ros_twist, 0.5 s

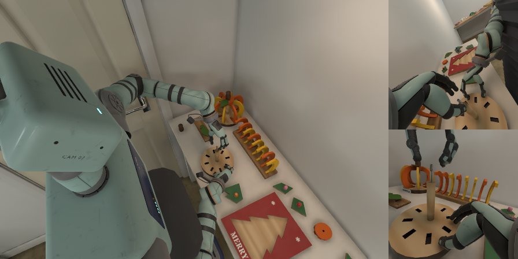R 336 138 34, 7 62 -78, 99 2 11, 41, tips 14 13 105, 18 66 105, 3 67 105. L 348 200 163, -20 -11 -97, -46 89 -1, 30, tips 14 -18 104, 20 -61 105, 5 -62 105. Base. Camera 132 -233 936, 17 57 -80, 91 -41 -10

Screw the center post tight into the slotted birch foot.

right_twist: {linear: {x: 0.001, y: 0.000, z: 0.000}, angular: {x: 0.00, y: 0.00, z: 0.00}}
right_gripper: {position: 0.045}
right_thumb: {thumb_x: 0.000, thumb_y: 0.000, thumb_z: 0.000}
right_index: {index_x: 0.000, index_y: 0.000, index_z: 0.000}
right_middle: {middle_x: 0.000, middle_y: 0.000, middle_z: 0.000}
left_twist: {linear: {x: -0.014, y: -0.018, z: 0.028}, angular: {x: -1.26, y: 1.03, z: 1.32}}
left_gripper: {position: 0.040}
left_thumb: {thumb_x: 0.000, thumb_y: 0.000, thumb_z: 0.000}
left_index: {index_x: 0.000, index_y: 0.000, index_z: 0.000}
left_middle: {middle_x: 0.000, middle_y: 0.000, middle_z: 0.000}
cmd_vel: {linear: {x: 0.000, y: 0.000}, angular: {z: 0.000}}
